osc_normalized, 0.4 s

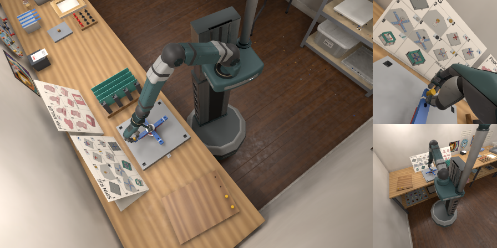R 132 -629 898, 0 -3 -100, 9 -100 3, 16, tips 14 29 124, 25 60 125, 6 60 125. Base. Camera 728 -453 2100, -41 10 -90, 40 91 -8

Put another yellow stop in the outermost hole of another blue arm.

[-0.001, -0.001, 0.165, 0.000, 0.000, 0.000, 0.39, 0.004, -0.001, 0.000, -0.009, 0.020, 0.000, 0.000, 0.024, -0.001, 0.000, 0.000, 0.000]
